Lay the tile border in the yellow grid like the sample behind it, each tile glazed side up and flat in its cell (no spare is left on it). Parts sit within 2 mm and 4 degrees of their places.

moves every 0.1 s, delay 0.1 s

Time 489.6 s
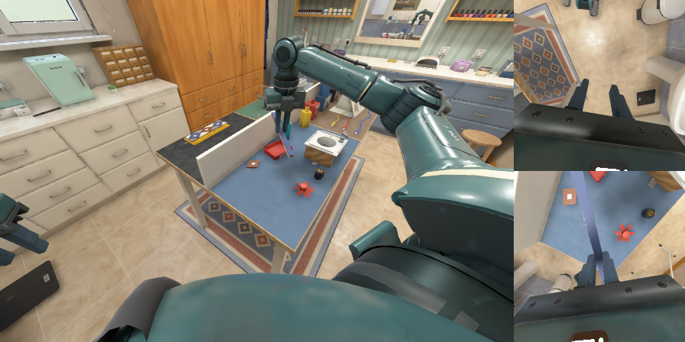C544 R519577380500600500599500513014e578541337 L390586285500600500410500457038e372523212

B517517489
B518519488
B519520487
B521522486
B523524485
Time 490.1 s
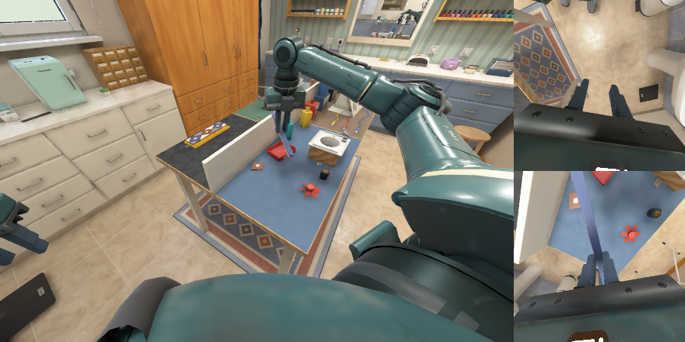C544 R519577380500600500599500513014e578541337 L391587285500600500410500457038e373523212

B525525484
B527526483
B528528482
B529529481
B530531480
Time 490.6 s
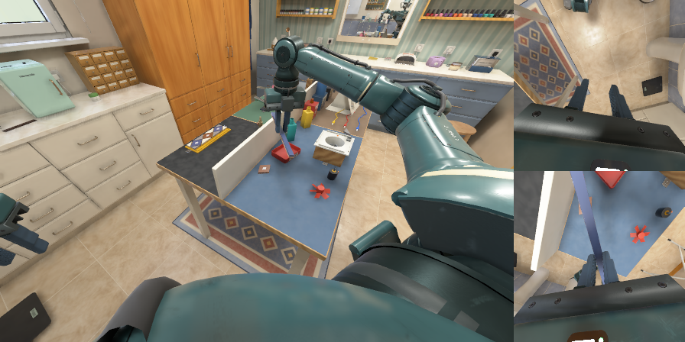C544 R519577380500600500599500513014e579541337 L391587285500600500410500457038e374523211

B531532479
B533533479
B534534478
B535535478
B535535477
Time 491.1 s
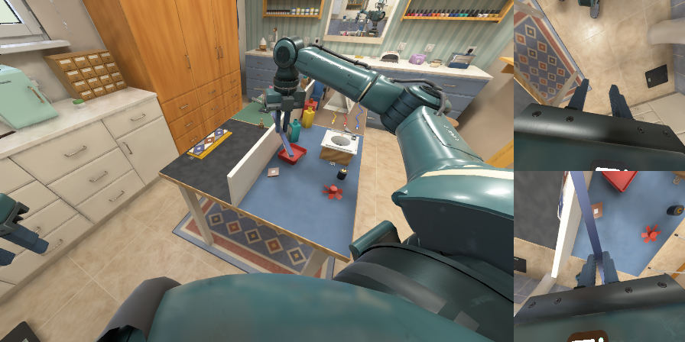C544 R519577380500600500599500513014e579541337 L391587285500600500410500457038e374523211

B536536476
B537537476
B538538476
B538538476
B538538475
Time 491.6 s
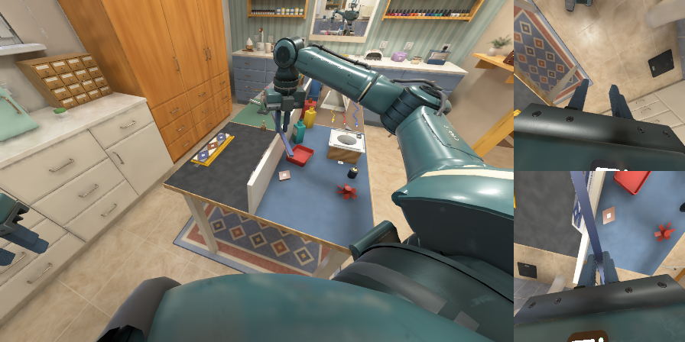C544 R519577380500600500599500513014e579541337 L391587285500600500410500457038e375523211

B538538475
B539539475
B539539475
B539539474
B539539475
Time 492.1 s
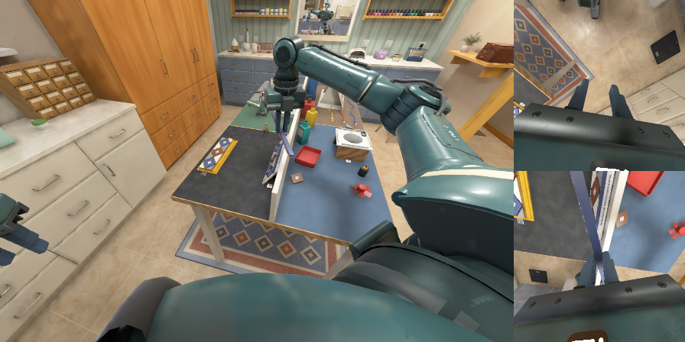C544 R519577380500600500599500513014e579541337 L391587285500600500410500457038e375523211

B538538475
B538538475
B538538475
B537537476
B536536477
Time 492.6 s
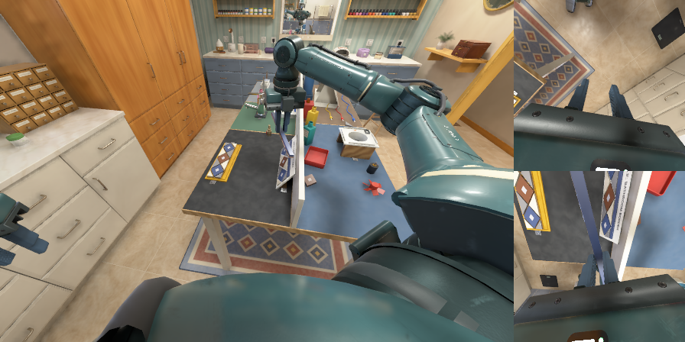C544 R519577380500600500599500513014e579541337 L391587285500600500410500457038e375523211

B536536477
B535535477
B534534478
B533533479
B532533479
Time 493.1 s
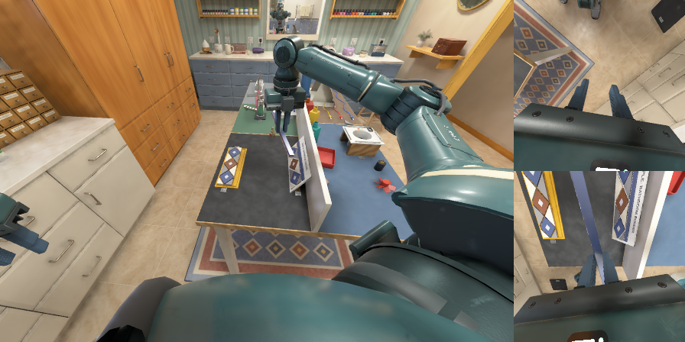C544 R519577380500600500599500513014e579541337 L391587285500600500410500457038e374523211

B531531480
B529530481
B528528481
B527527482
B525526484
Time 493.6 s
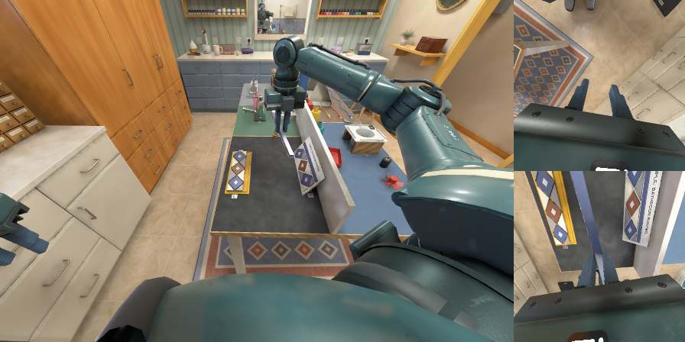C544 R519577380500600500599500513014e577541337 L391587285500600500410500457038e372523213

B523524485
B522522485
B521521486
B519519488
B517517489
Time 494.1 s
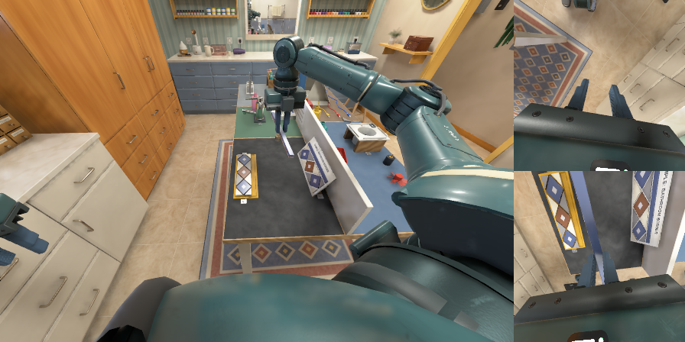C544 R519577380500600500599500513014e578541337 L391587285500600500410500457038e373523212

B515516490
B513514491
B511512493
B509510494
B508508495
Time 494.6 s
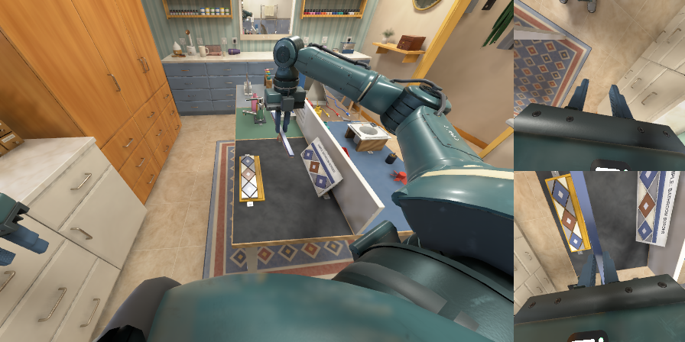C544 R519577380500600500599500513014e578541337 L391587285500600500410500457038e372523212

B506506496
B504504497
hold
hold
R499500501
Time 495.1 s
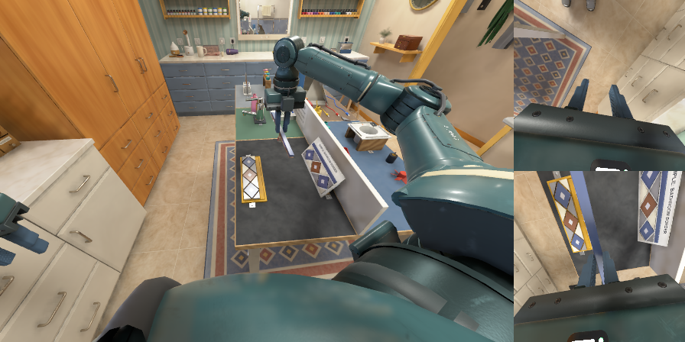C544 R519577380500600500599500513014e577541337 L391587285500600500410500457038e372523213

R489500507
R478501514
R471509518500501500500
R470520518
R478533514501501500500
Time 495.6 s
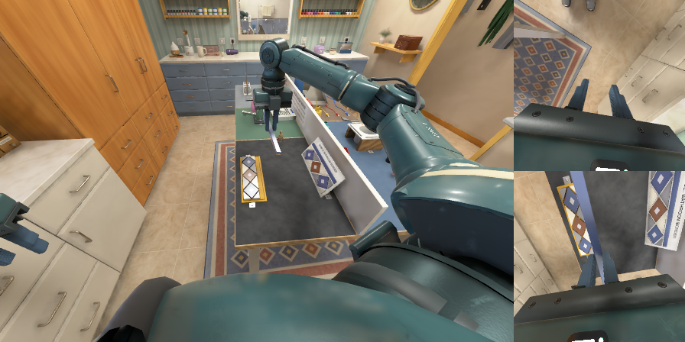C544 R509579386500600499599500513014e568542340 L391587285500600500410500457038e372523213

R487543508
R493549505
R495549503500501500500e496516499
R496549502
R497548501
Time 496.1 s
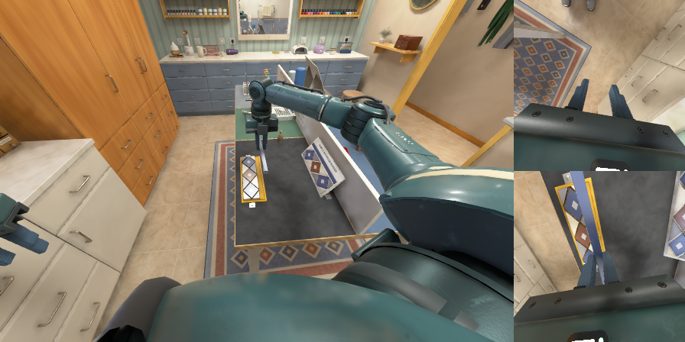C544 R503601390500600500599500511014e560550342 L391587285500600500410500457038e371523213

R499547501500501500500
R499545501
R499539500
R499532499
R501525500
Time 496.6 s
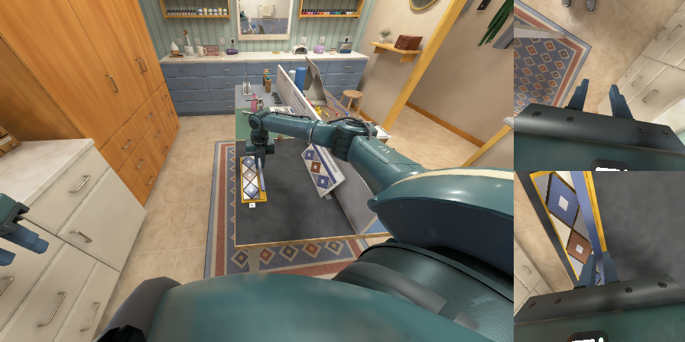C544 R501628390500600500600500510014e556561340 L391587285500600500410500457038e372523213

R500518500
R500509500
R500502500501501500500
hold
R501499500500500500500
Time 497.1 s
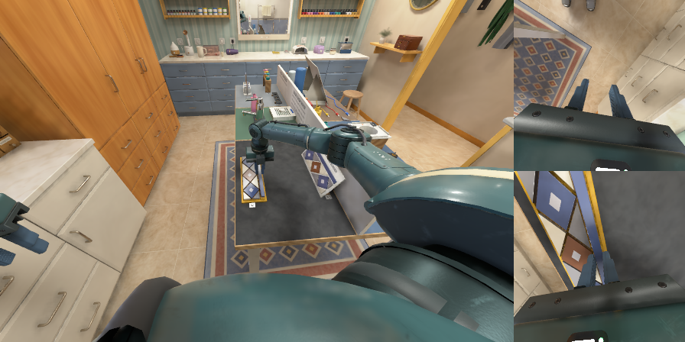C544 R501635390500600501600500509014e554565340 L391587285500600500410500457038e372523213

hold
R500499500
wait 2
R500502502
R500505503
R500505502
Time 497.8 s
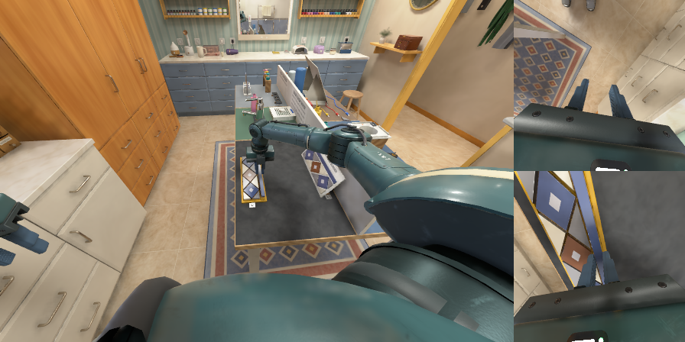C544 R502635391500600500600500509014e554565340 L391587285500600500410500457038e371523213

R500504501
R500504501
R500503500
R499501500
R500500500500500500510
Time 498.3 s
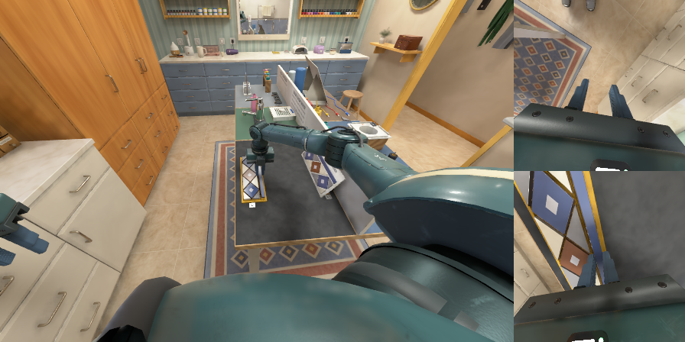C544 R502638391500600500600500509014e553566339 L391587285500600500410500457038e372523213

R500500500500500500506
hold
hold
hold
hold
R500485500500500500504
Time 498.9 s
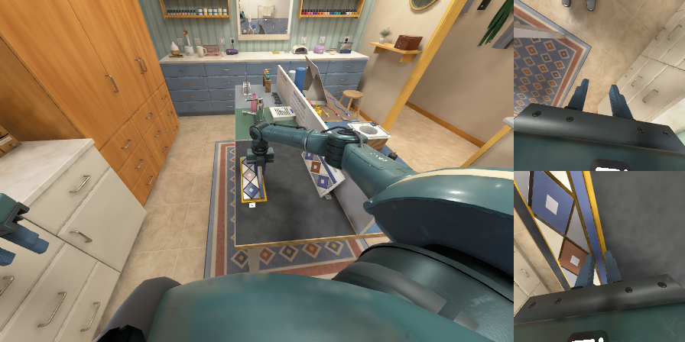C544 R502638392500600500600500509020e553566339 L391587285500600500410500457038e372523213

R500468500500500500515e509483504
R499455500e510477505
R499449498499501500514
R498446496
R496447494500500500514
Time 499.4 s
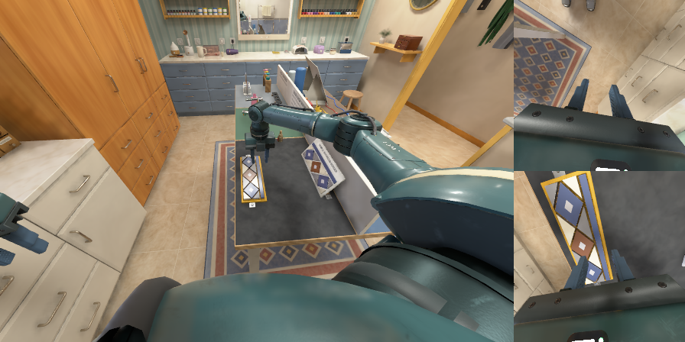C544 R501617391500600500600500508047e557558341 L391586285500600500410500457038e372523213

R493449490
R490455484500500500511
R485471476e501488501
R482488472499500500504e498494501
R485497476
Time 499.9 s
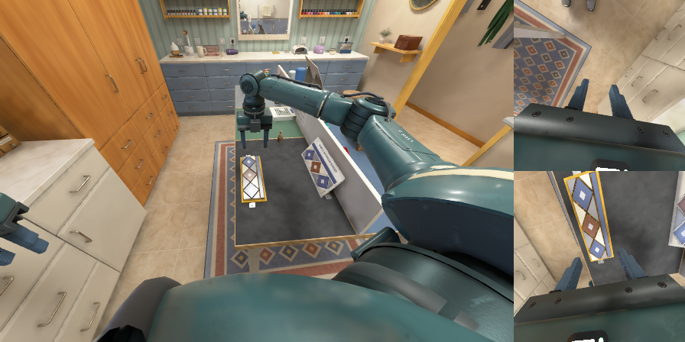C544 R496594382500600501600500509070e559549342 L391587285500600500410500457038e371523213

R489501482
R494501490
hold
hold
hold
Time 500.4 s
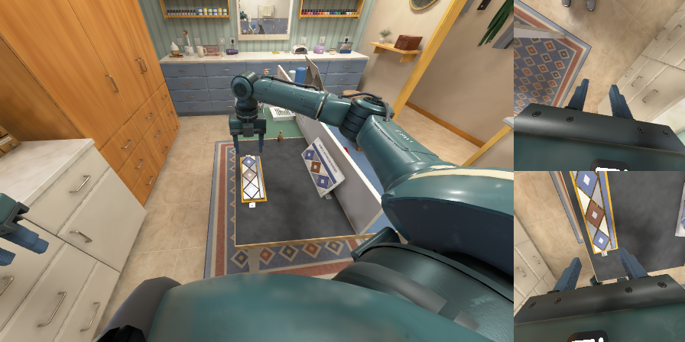C544 R492594375500600500600500509070e559548342 L391587285500600500410500457038e372523213

hold
hold
hold
hold
hold
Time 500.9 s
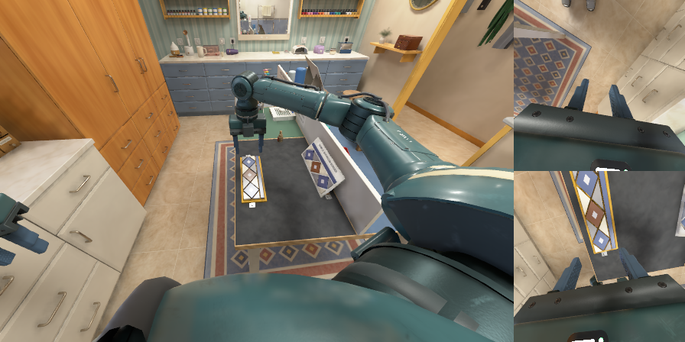C544 R492594375500600500600500509070e559549342 L391587285500600500410500457038e372523213

hold
hold
hold
hold
hold
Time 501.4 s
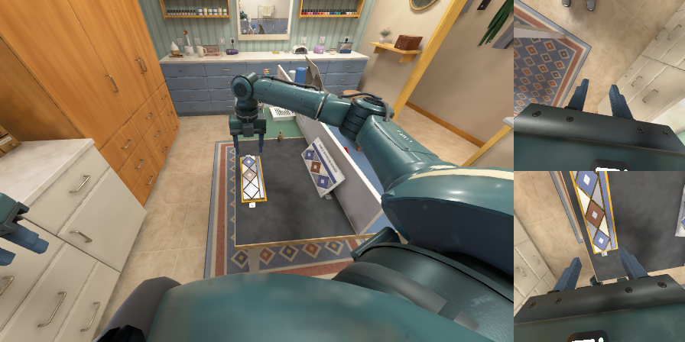C544 R492594375500600500600500509070e559549342 L391587285500600500410500457038e372523213

done
